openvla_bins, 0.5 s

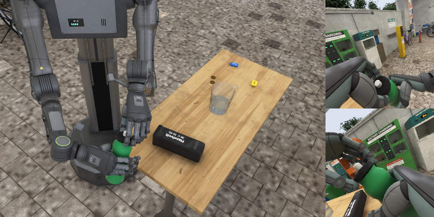R -129 169 1063, 71 -6 71, 64 49 -59, 78, tips 18 6 148, 25 102 149, 5 100 149, -15 101 145, -33 113 128. L -136 100 998, -32 86 40, -35 -50 80, 53, tips 19 -22 148, 24 -94 149, 4 -92 149, -15 -85 145, -33 -87 130. Camera 1042, 6 -70 -71

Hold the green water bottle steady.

128 128 128 128 128 128 143 128 132 128 128 122 128 128 122 128 128 122 128 128 128 128 128 128 128 128 128 128 85 127 128 128 128 128 128 128 128 128 128 128 128 128 128 128
